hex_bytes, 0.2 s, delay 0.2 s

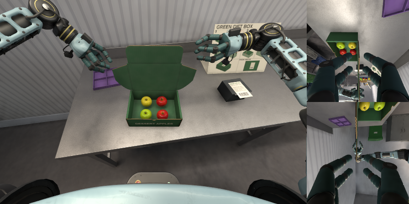R 178 244 421, -98 21 0, 1 0 -100, 26, tips 19 -21 131, 19 21 131, -19 21 131, -19 -21 131. L -207 311 421, 56 83 0, 0 0 100, 25, tips 19 21 131, 19 -21 131, -19 -20 131, -19 20 131. Base. Head 0 54. Camera 560, 0 81 58, 100 0 0

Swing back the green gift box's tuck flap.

7FE8029808127FF7ADE4F80082180A8007EB80B8007EC80B8008118187FC800802800800800C49800800800800800800800800800800800800800800800800800
